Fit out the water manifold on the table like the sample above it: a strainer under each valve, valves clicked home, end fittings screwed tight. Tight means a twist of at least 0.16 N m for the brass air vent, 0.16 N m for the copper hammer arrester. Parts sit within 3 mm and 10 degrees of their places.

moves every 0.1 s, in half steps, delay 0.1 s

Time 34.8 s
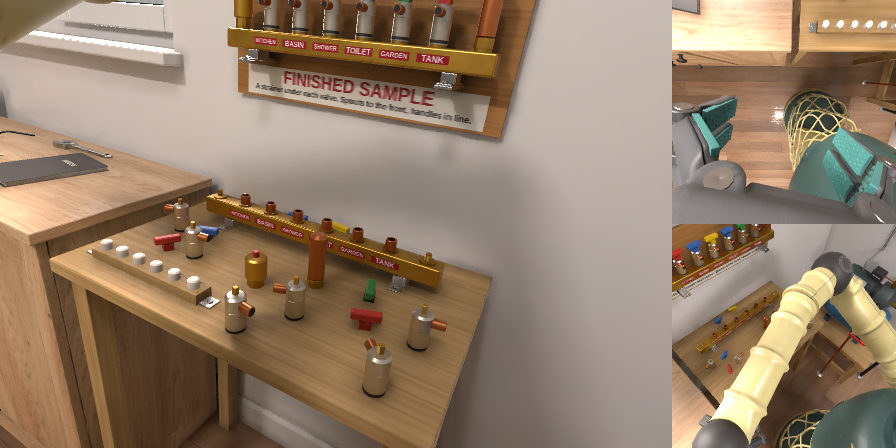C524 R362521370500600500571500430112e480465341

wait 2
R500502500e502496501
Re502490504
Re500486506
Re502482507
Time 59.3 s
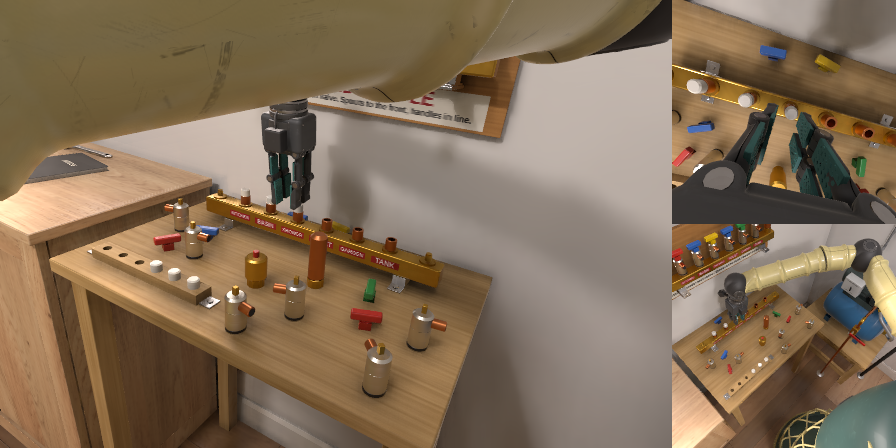C524 R480562418506599511588500452028e539482311

R406506428e500492497
R405510427
R405514427
R404518428
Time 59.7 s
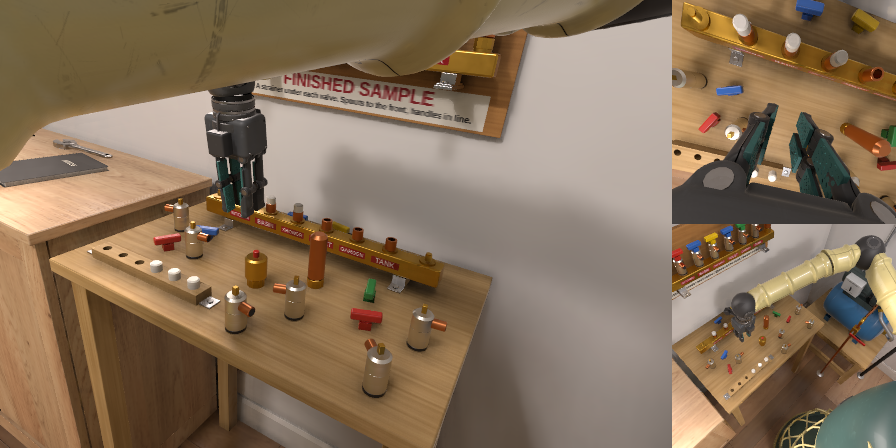C524 R462564404507599511588500452028e537479311

R405524429e482502524
R412528433e482512527
R428534446
R447536463
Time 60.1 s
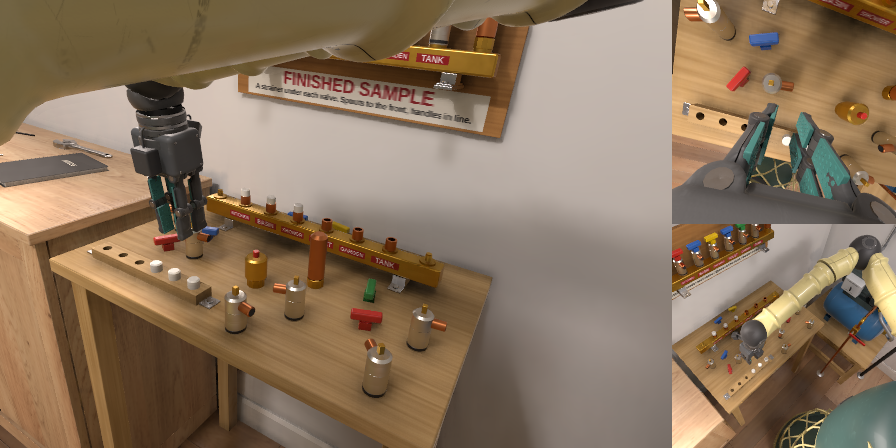C524 R441571388507599511588500452028e533480317

R473530482
R492520494
R500510500
R500504500
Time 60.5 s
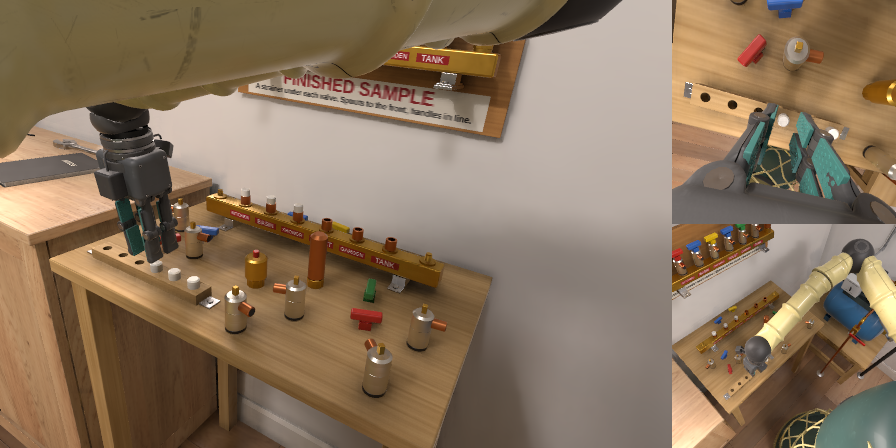C524 R437576385506599511588500452028e532483319

R500502500
hold
hold
hold
R499514502
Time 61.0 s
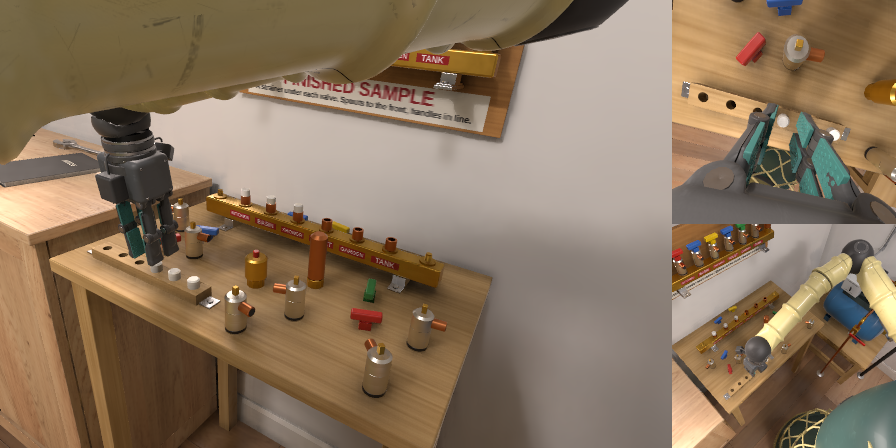C524 R437576385506599511588500452028e532483319

R502526501
R502528501
R500524500500500500481
hold
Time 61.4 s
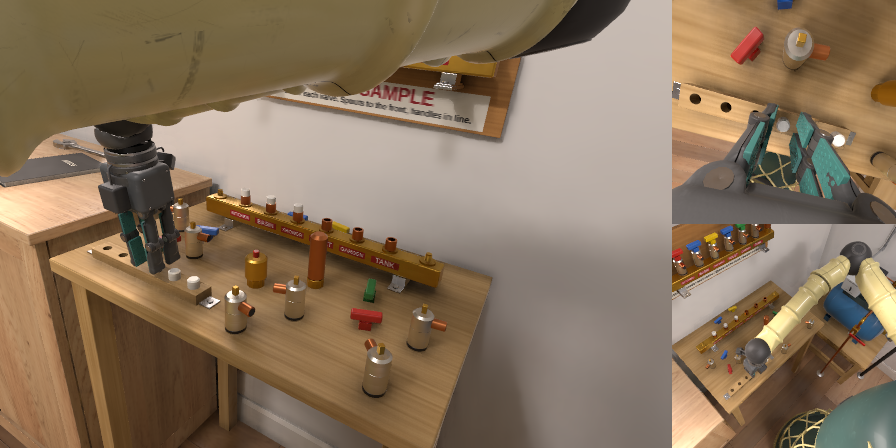C524 R437582385506599511588500452023e532486320

R500502500
hold
R500498500
R500488500
R502474501
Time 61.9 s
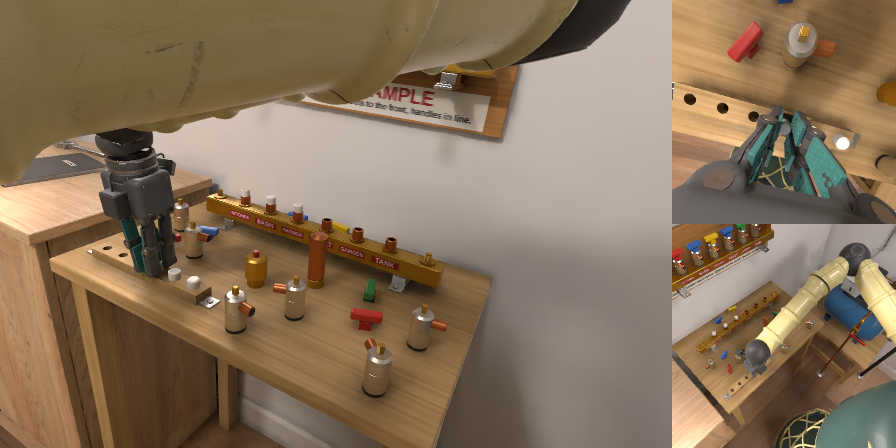C524 R438582385506599511588500452014e532485320

R512460505e511484483
R529454512
R558456528
R581458540
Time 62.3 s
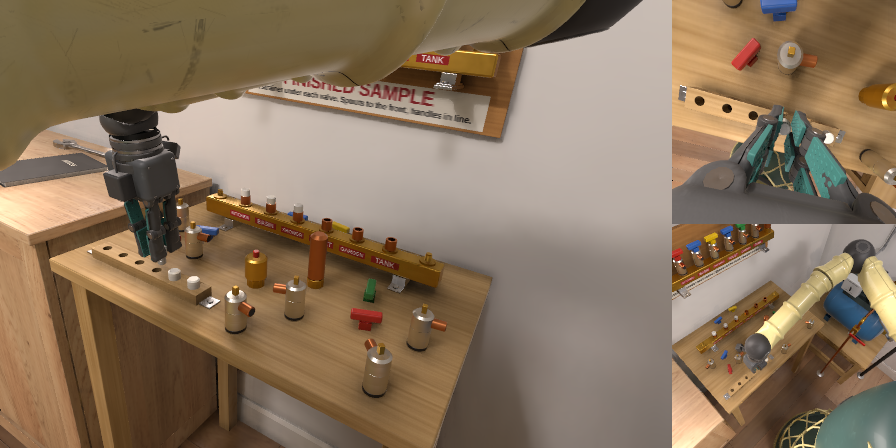C524 R442573387506599511588500453014e535481315

R594462546
R600466549502500501500e529496457
R603468551e528504461
R606470551e522502469
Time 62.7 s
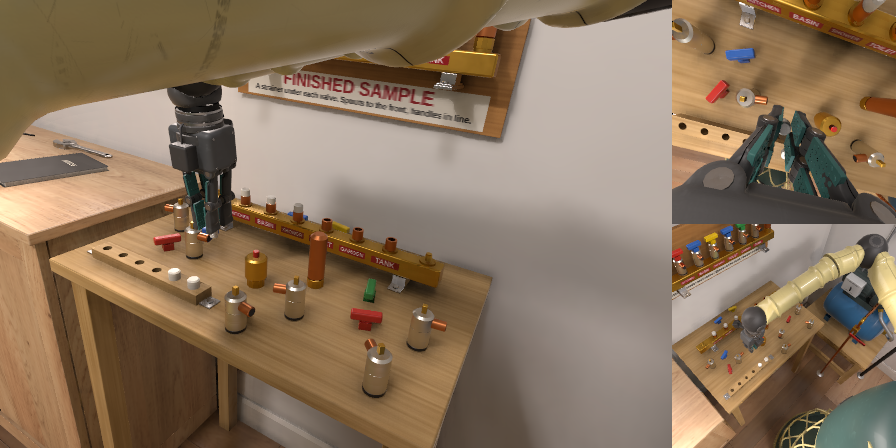C524 R467564400505599511588501453014e542480305

R605474550e515500476
R603478551e511500481
R603480551e508504488
R600486549500500497500e505508494
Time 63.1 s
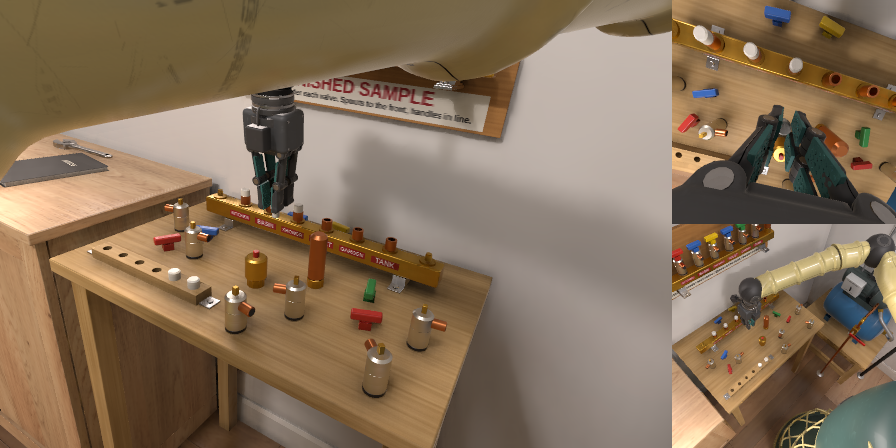C524 R487559410505599511588501453014e545480301

R581498540
R558510528
R528516513
R507514504
